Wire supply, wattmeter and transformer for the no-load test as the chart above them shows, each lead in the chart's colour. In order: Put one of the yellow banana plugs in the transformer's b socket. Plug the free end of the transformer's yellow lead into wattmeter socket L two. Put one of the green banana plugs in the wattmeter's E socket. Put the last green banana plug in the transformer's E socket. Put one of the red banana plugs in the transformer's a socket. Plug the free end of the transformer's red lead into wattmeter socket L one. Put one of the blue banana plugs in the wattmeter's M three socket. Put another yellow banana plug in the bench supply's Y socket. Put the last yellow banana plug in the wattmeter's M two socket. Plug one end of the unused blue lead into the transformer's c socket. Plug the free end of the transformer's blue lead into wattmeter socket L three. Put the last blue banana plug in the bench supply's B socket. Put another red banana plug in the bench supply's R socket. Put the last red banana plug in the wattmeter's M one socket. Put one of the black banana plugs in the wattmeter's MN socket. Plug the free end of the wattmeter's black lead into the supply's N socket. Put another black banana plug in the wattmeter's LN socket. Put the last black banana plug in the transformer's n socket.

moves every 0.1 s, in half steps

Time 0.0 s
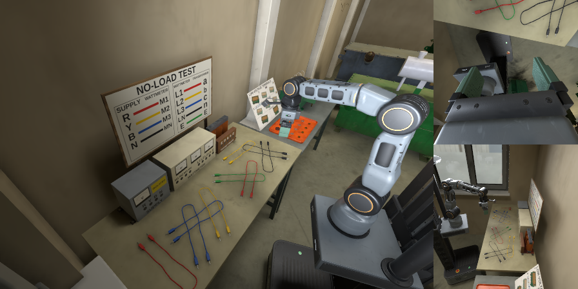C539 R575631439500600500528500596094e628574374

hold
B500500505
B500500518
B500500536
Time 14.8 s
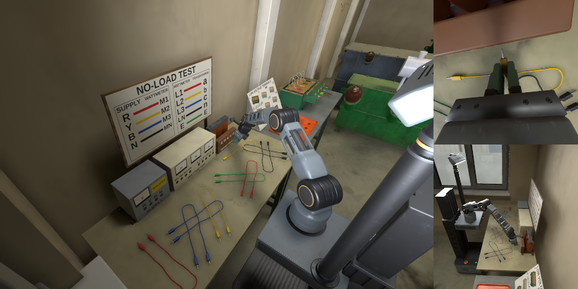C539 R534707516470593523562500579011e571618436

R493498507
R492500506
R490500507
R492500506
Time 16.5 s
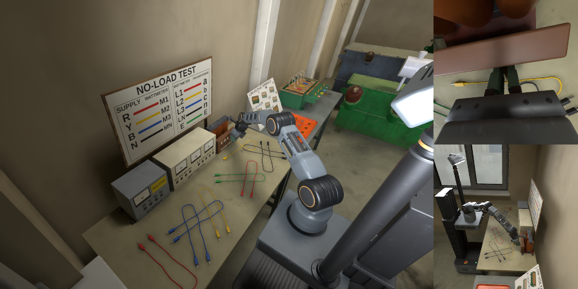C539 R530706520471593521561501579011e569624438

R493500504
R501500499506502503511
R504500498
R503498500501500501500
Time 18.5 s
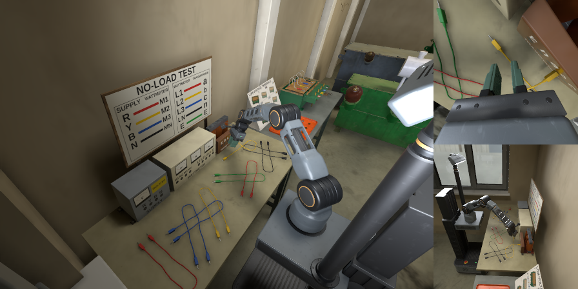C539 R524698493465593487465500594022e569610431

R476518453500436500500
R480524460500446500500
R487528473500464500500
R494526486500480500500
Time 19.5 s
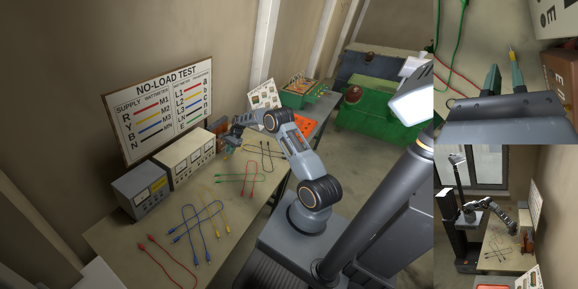C539 R520705485472593475434500575022e564615432

hold
R494516503500496500500
R489534506500490500500
R486548509500488500500
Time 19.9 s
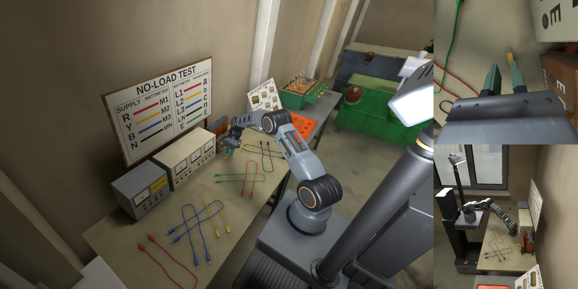C539 R519709486473593474430500572022e563618433

R486550509500490500500
R490540507
R493528504
R497514503
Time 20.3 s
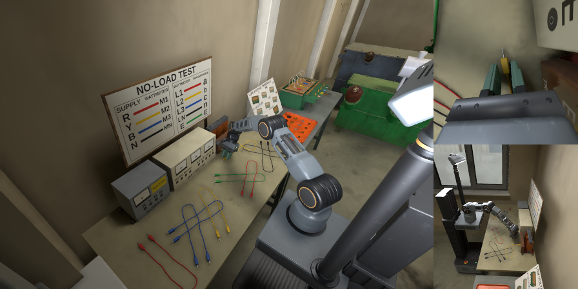C539 R517717487474593473428500569022e561627436

hold
hold
R500502500500500500478
hold
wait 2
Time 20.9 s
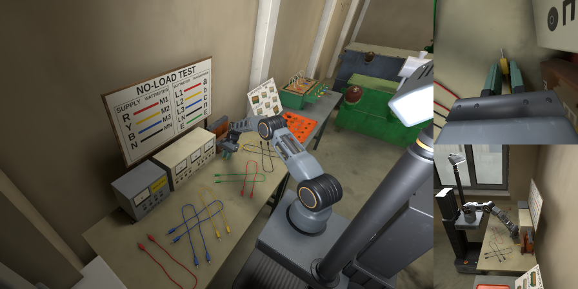C539 R517717488474593473428500569015e560627436

hold
hold
hold
hold
R507478496
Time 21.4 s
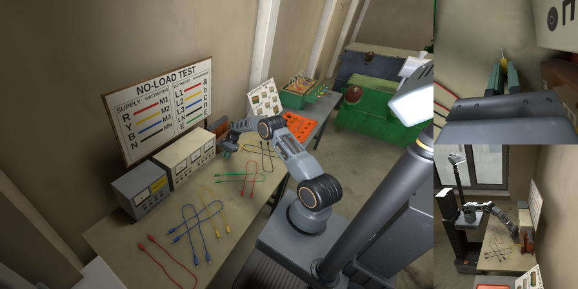C539 R517717488474593473428500569011e560627436

R511452488500502500500
R509428479500512500500
R502424466500526500500
R486444457500542500500
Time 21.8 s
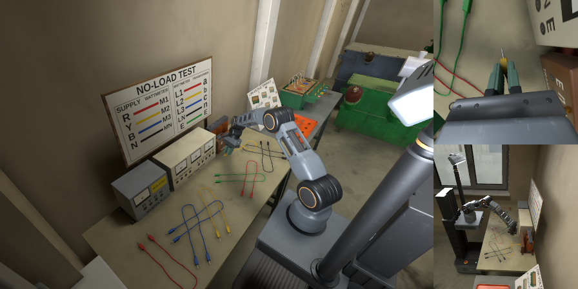C539 R518703482471593477438499579011e563613430

R475470451500556500500
R465486450499564501500
R463490449499568501500
R463492449500568500500
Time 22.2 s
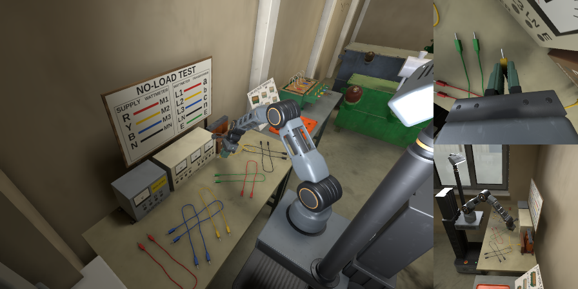C539 R512700473463593491475500597011e563601420

R463492449500568500500
R463492449500568500500
R465494450500568500500
R465496453500564500500
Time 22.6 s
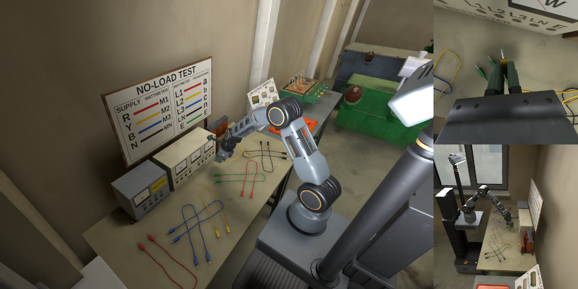C539 R503699460465593512531500595011e559594410

R466498457500558503500
R462514473500548503500
R455534493499538501500
R459542505497524500500
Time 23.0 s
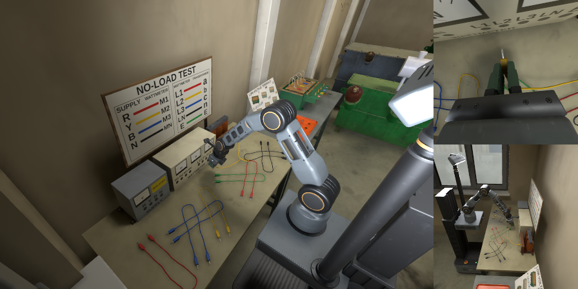C539 R494703456470593522560500580011e553595406

R473532511500510500500
R489518509
R493508504
R496504502
